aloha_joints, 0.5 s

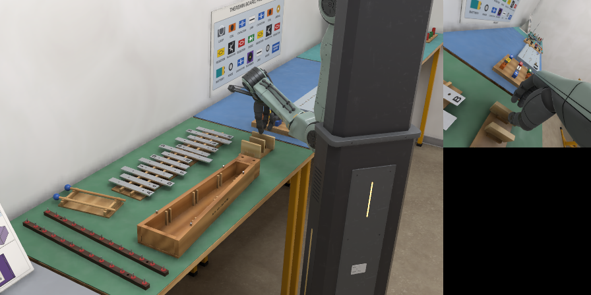R joints -22 -3 113 -36 -94 63, 504 48 87, 2 -2 -100, 66 -75 2, 23, tips 20 35 149, 31 77 150, 8 77 150, -14 48 80. Torso joints 706. Base. Camera -1387 787 994, 86 -26 -44, -28 -96 3
[-0.384, -0.050, 1.969, -0.629, -1.648, 1.101, 0.20, 0.020, 0.035, 0.149, 0.031, 0.077, 0.150, 0.008, 0.077, 0.150, -0.014, 0.048, 0.080, 0.706, 0.000, 0.000, 0.000]

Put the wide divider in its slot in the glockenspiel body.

[-0.388, -0.054, 1.952, -0.630, -1.633, 1.115, 0.20, 0.020, 0.035, 0.149, 0.030, 0.078, 0.150, 0.008, 0.077, 0.150, -0.014, 0.048, 0.080, 0.706, 0.000, 0.000, 0.000]
